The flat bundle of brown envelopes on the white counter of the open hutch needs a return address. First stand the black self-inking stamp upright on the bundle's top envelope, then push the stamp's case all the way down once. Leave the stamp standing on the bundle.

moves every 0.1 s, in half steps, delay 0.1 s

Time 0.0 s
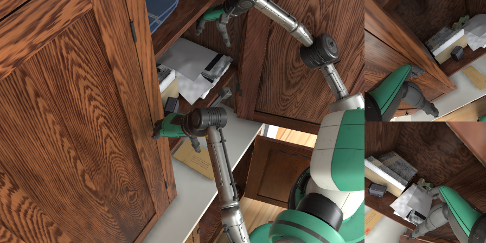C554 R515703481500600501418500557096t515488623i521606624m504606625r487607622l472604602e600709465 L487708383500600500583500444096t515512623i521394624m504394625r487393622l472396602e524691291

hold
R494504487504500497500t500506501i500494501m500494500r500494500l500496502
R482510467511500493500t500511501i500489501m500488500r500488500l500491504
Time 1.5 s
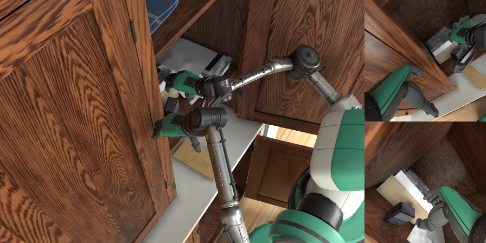C554 R483738446475589538416460537055t515513625i521583626m504583625r488583622l473585609e588719463 L486708383500600500583500444096t515512623i521394624m504394625r487393622l472396602e524691292

R487528488505492507500
L502498500
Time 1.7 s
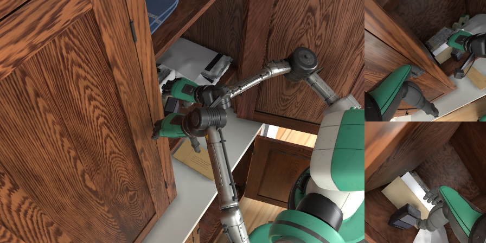C554 R480742444470587539416457533055t515512625i521583626m504582625r488583622l473585609e587722463 L486708383500600500583500444096t515512623i521394624m504394625r487393622l472396602e524691292

R500500500500500500500
R500498500
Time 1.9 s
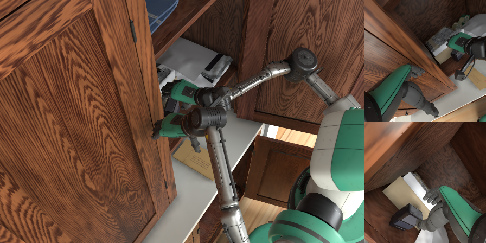C554 R480743444469587540416456532056t515512625i521582626m504582625r488583622l473585609e587723464 L487708383500600500583500444096t515512623i521394624m504394625r487393622l472396602e524691291

hold
R495508507
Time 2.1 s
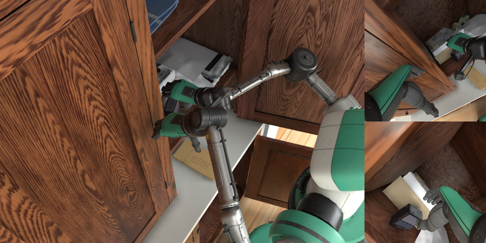C554 R480743444470587539416456532056t515512625i521582626m504582625r488583622l473585609e587723463 L487708383500600500583500444096t515512623i521394624m504394625r487393622l472396602e524691292

R490524517
R487540524
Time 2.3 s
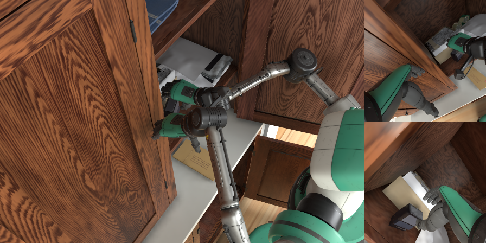C554 R479744445470587539416456532056t515511625i521582626m504582625r488583622l473585609e587723464 L487708383500600500583500444096t515512623i521394624m504394625r487393622l472396602e524691292

R485548524e496518503
R487550519e497516504
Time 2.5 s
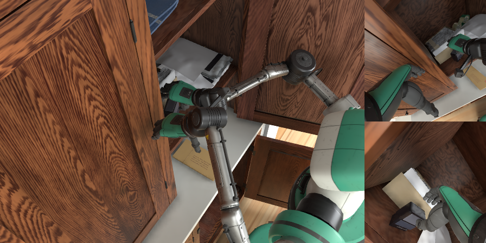C554 R478749448470587539416456532056t515511625i521582626m504582625r488583622l473585609e586726464 L487708383500600500583500444096t515512623i521394624m504394625r487393622l472396602e524691291

R492548511
R497542506
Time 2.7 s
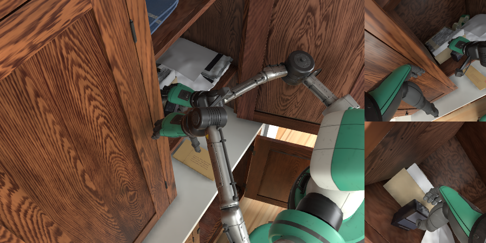C554 R476754450470587539416456532056t515511625i521582626m504582625r488583622l473585609e586727465 L487708383500600500583500444096t515512623i521394624m504394625r487393622l472396602e524691292

R500536500
R500524500
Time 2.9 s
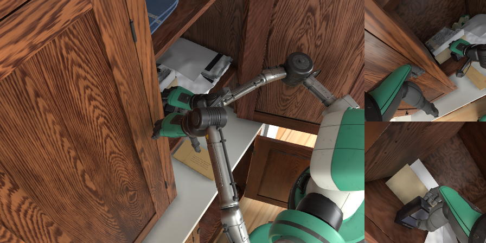C554 R476759450470587539416456532056t515511625i521582626m504582625r488583622l473585609e586730465 L487708383500600500583500444096t515512623i521394624m504394625r487393622l472396602e524691292

R500512500500502500500
hold
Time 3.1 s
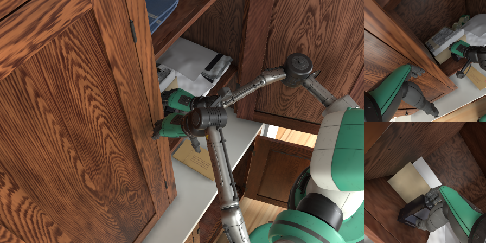C554 R476761450470587539416456532056t515511625i521582626m504582625r488583622l473585609e586731466 L487708383500600500583500444096t515512623i521394624m504394625r487393622l472396602e524691292

Rm500499500
Rt500505500i500496500m500495500r500495500l500496500
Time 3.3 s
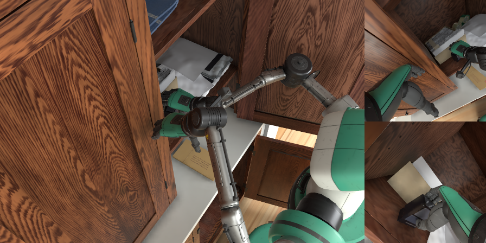C554 R476761450470587540416456533056t515511625i521582626m504582625r488583622l473585609e586731465 L487708383500600500583500444096t515512623i521394624m504394625r487393622l472396602e524691291

Rm500495500
Ri500495500m500495500r500495500l500496500
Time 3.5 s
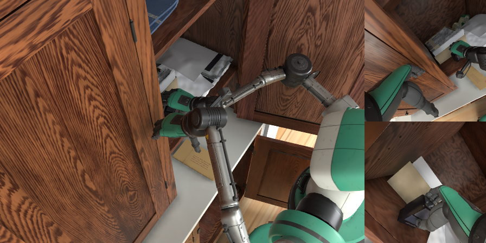C554 R476761450470587540416456533052t515513625i521580626m504579625r488581622l473582609e586731465 L487708383500600500583500444096t515512623i521394624m504394625r487393622l472396602e524691292

R500500500t500499500i500495500m500495500r500501500l500496500
Ri500494500m500495500l500496500
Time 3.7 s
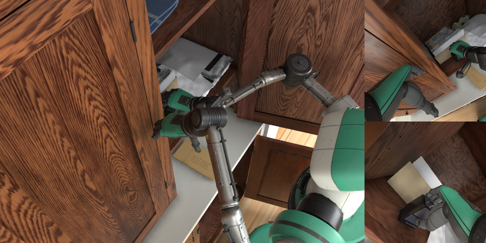C554 R476761450470587540416456533048t515514625i521577626m504576625r487580622l473580609e586731465 L487708383500600500583500444096t515512623i521394624m504394625r487393622l472396602e524691292

Ri500494500m500498500l500496500
Ri500494500m500500499l500496500
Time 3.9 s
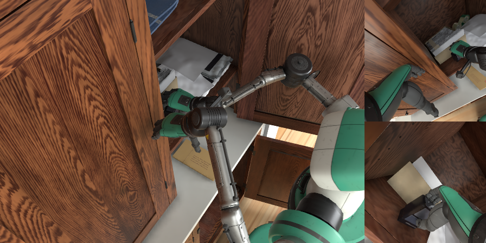C554 R476761450470587540416456533047t515512625i521573626m504574626r487581622l473577609e586731465 L487708383500600500583500444096t515512623i521394624m504394625r487393622l472396602e524691291

Ri500493500l500496500
Ri500496500l500496500
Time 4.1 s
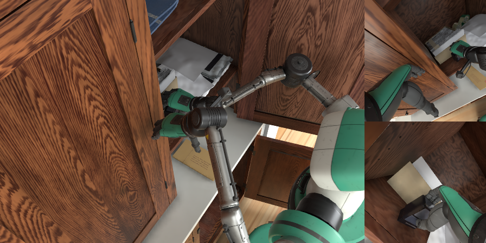C554 R476761450470587540416456533046t515512625i521570626m504574625r487581622l473575609e586731465 L487708383500600500583500444096t515512623i521394624m504394625r487393622l472396602e524691292

Rt500508499i500497499m500498500r500499500l500493500
Rt501516498i500494498m500496500r500498500l500494500
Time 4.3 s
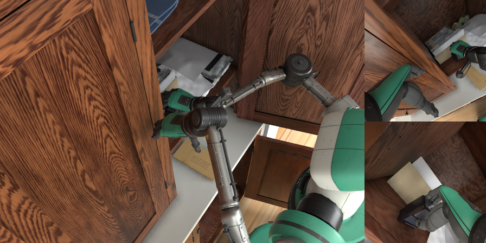C554 R476761450470587540416456533045t515511625i521569626m504574625r487581622l472574609e586731465 L487708383500600500583500444096t515512623i521394624m504394625r487393622l472396602e524691292

Rt501520497i500491497m500495499
Rr500497499l502499500
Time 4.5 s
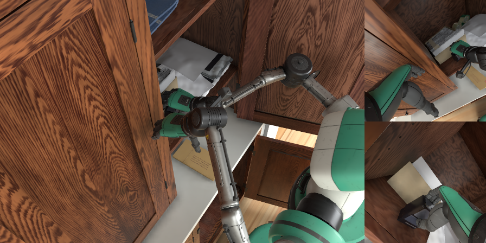C554 R476761450470587540416456533042t515514624i521569626m504573625r487580622l471573610e586731465 L487708383500600500583500444096t515512623i521394624m504394625r487393622l472396602e524691292

Rt501520497i500489497m500495499
Rr500498500
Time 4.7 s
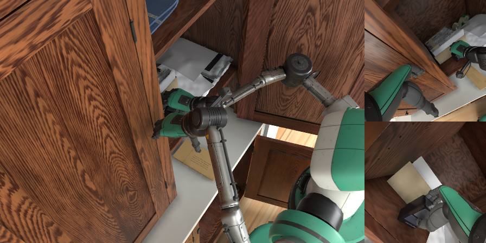C554 R476761450470587540416456533042t515514624i521569625m504572625r487578621l472573610e586731465 L487708383500600500583500444096t515512623i521394624m504394625r487393622l472396602e524691292

Rt501519497l501500500
Rr500498500
R509490495498502500500
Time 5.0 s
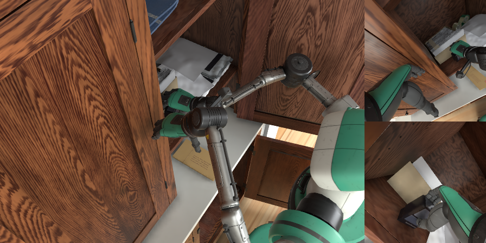C554 R476761450470587540416456533041t515514624i522569625m504572625r487578621l472574610e586731465 L487708383500600500583500444096t515512623i521394624m504394625r487393622l472396602e524691292

R520474486498506500500
R542464473500512500500e508476499
